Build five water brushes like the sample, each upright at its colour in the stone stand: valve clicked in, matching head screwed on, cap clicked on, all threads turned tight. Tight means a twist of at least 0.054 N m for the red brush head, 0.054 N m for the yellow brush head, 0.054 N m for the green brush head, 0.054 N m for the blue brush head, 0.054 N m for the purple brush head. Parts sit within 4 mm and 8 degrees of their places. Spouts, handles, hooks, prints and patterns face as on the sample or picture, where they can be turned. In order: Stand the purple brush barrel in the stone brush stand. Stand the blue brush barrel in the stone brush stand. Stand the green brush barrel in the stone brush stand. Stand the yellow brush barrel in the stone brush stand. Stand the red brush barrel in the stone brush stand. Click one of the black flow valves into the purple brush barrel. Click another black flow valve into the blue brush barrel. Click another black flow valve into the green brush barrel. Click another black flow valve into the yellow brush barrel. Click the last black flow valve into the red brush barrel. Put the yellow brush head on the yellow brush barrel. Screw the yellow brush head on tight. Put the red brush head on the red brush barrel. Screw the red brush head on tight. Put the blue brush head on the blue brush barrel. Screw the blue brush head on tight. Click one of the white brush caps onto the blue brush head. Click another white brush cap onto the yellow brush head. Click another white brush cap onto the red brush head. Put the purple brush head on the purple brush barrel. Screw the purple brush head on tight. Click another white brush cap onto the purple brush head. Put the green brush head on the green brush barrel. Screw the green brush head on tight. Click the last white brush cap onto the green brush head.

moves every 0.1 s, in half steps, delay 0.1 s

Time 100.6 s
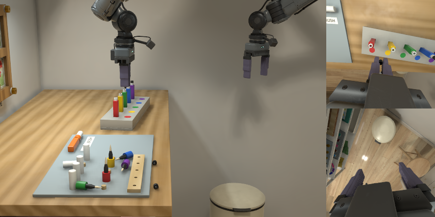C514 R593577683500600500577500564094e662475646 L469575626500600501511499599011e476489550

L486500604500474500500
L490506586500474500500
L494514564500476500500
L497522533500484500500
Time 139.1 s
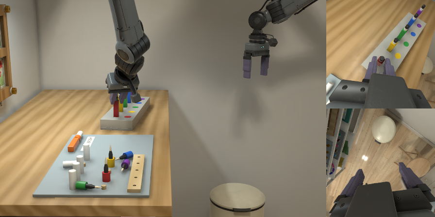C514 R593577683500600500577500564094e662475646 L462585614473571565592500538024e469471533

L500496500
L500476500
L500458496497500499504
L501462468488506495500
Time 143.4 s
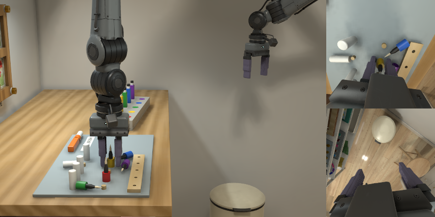C514 R593577683500600500577500564094e662475646 L469606518500600500600500500027e469460525

hold
hold
hold
L500480500
L499460503500498500500
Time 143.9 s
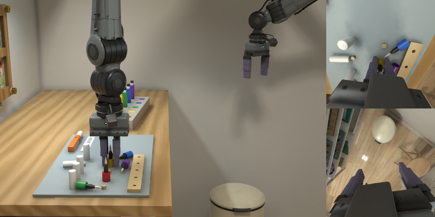C514 R593577683500600500577500564094e662475646 L469605518500600500600500500019e469460525

L497452517500486500500
L498452539500472500500
L498454566500464500500
L496456585500464500500
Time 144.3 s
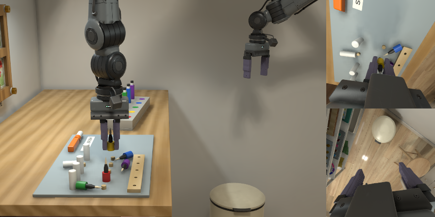C514 R593577683500600500577500564094e662475646 L468595524500600499599500514019e467450521

L495460599500464500500
L497466605500464500500
L497470607500466500500
L496472610500468500500
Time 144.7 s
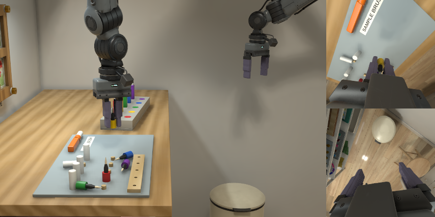C514 R593577683500600500577500564094e662475646 L467586546500600499591501541019e465444521

L495474608500468500500
L495476608500468500500
L496478610502468499500
L496480610500468500500e480536540
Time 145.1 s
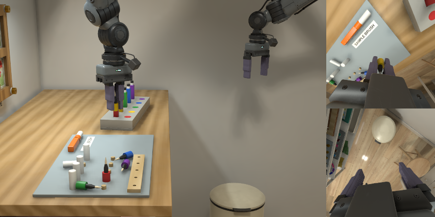C514 R593577683500600500577500564094e662475646 L466580570500600500579501562019e462448525

L496482610500468500500
L496482610500468500500
L497484607500466500500
L496486610500466500500
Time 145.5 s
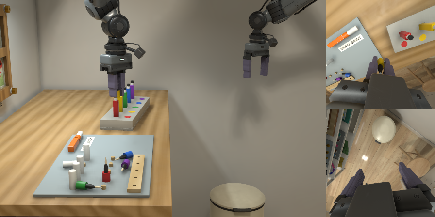C514 R593577683500600500577500564094e662475646 L466577591500600500564500577019e458457534

L496488610500464500500
L496492610500462500500
L497496603500462500500
L496500592500462500500e494538580
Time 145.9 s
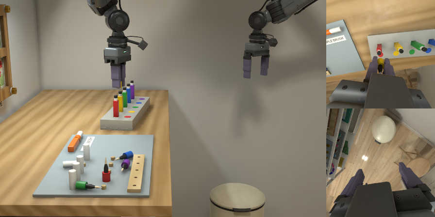C514 R593577683500600500577500564094e662475646 L465574619500600500537500593019e456469550

L497506569500466500500
L500510543500468500500
L500508518500468500500
L500504504500468500500
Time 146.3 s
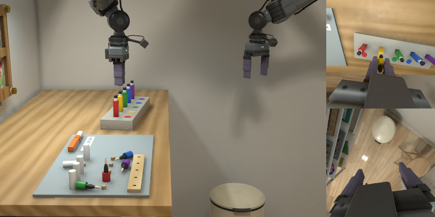C514 R593577683500600500577500564094e662475646 L464575632500600500511500599019e456476564

L500500500500468500500
L501500502500466500500e512512494
L500500504500466500500e537536485
L501500502500468500500e572566479
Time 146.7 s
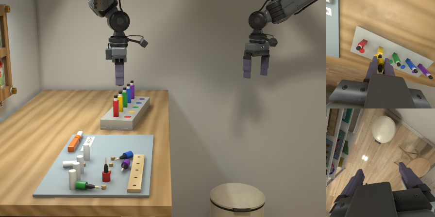C514 R593577683500600500577500564094e662475646 L464575632500600500489500599019e458478564

L502500499500466500500e596580482
L501500497501464502500e607578494
L497500499499462503500e611572511
L496502497499462503500e607560524
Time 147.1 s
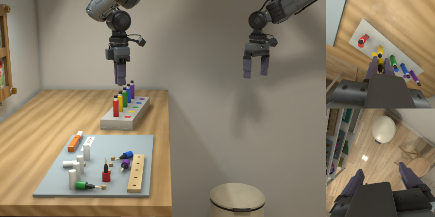C514 R593577683500600500577500564094e662475646 L464575632501600500460500592019e477494560

L498502501501460502500e601550531
L496500505501442502500
L497498504500422500500
L503498501498410501500e630524557
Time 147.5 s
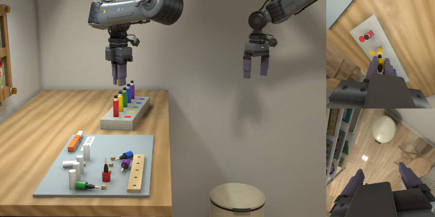C514 R593577683500600500577500564094e662475646 L464575632501600501428500569019e501506568

L500498500496406502500e602508520
L496496500499404503500e571498493
L493494504502404504500
L494496505500404504500
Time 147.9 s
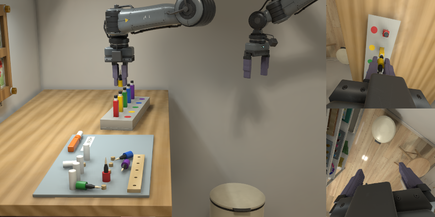C514 R593577683500600500577500564094e662475646 L465576631502600500400502504019e525509576

L496498505499408503500
L499508503501442502500
L497516504501480502500
L496514502
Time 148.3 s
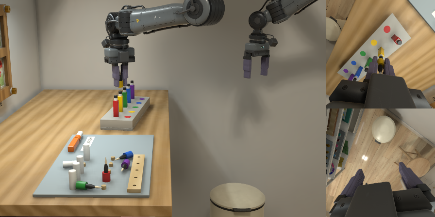C514 R593577683500600500577500564094e662475646 L465577632501600500412501453019e531508573

L497504504501500502500
L499500503
hold
hold
L500502500
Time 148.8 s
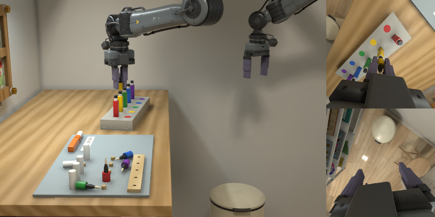C514 R593577683500600500577500564094e662475646 L464578632500600500412500452019e530508572

L499508498497500499500
L499510498
L500510500
L500510500
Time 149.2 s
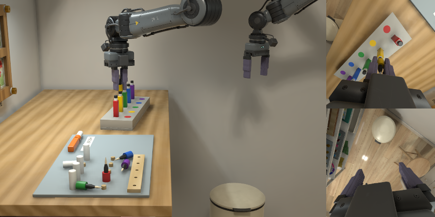C514 R593577683500600500577500564094e662475646 L464580632501600499412500452019e529508572

L500512500
L500512500e505500504
L500510500
L503510501
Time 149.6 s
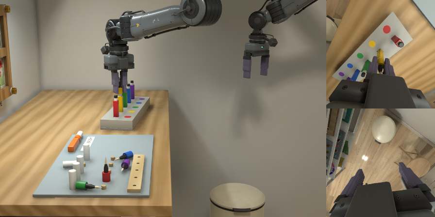C514 R593577683500600500577500564094e662475646 L464583632501600499412500452019e529508572

L498512501
L500512500
L502500499
hold
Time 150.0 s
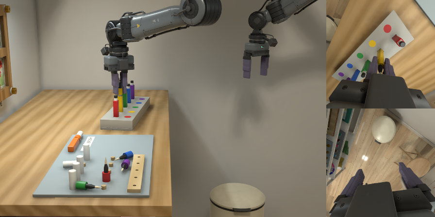C514 R593577683500600500577500564094e662475646 L464583632501600499412500452019e529508573

hold
hold
hold
hold
L499500498500544500500
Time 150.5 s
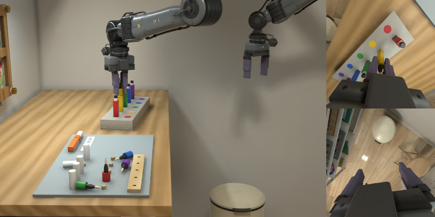C514 R593577683500600500577500564094e662475646 L464583632500600499412500452019e529508572

L499500498500588500500e495500496
L499500498499604498500
L501500502497604499500
L499500498500606500500
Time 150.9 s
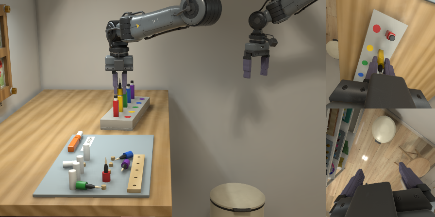C514 R593577683500600500577500564094e662475646 L464583632500600499400500503019e528508572

L499500498502604499500
L500500500500604500500e468498490
L500500500500604500500
L500500500499604498500
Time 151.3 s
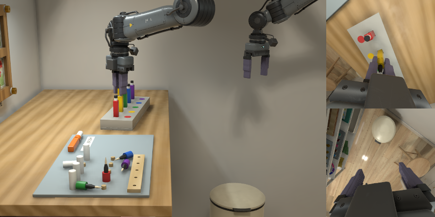C514 R593577683500600500577500564094e662475646 L464583632499600499433500574019e522508569

L500500500499604498500e452498489
L500500500500604500500
L497500499499602498500
L498500501499604498500
